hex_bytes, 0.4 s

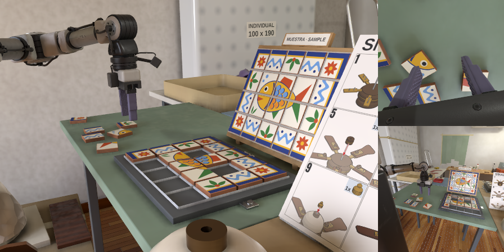R -171 214 933, 0 100 0, 45 0 -89, 60. Base. Camera 285, -1 26 96, 100 4 0

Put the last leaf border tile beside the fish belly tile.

8E53B588F7F480081F744800800800
